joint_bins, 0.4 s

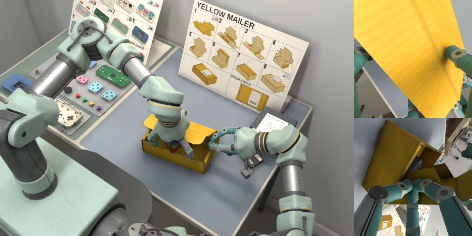R joints 58 47 -52 89 -85 94 83, 485 -145 96, -18 85 -50, -11 49 86, 0, tips 0 -8 147, 7 3 147, -6 3 148. L joints 106 3 -93 110 -123 108 85, 405 -61 137, 24 5 -97, 95 20 25, 104, tips 0 60 147, 52 -30 147, -52 -30 147. Torso joints 291. Base. Camera -108 -425 1015, 52 36 -78, 57 -82 0

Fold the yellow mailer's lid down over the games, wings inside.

129 130 127 124 129 132 122 1 128 128 128 128 128 128 128 128 128 125 128 128 130 127 127 132 184 128 127 127 128 128 128 128 128 128 128 128 128 128
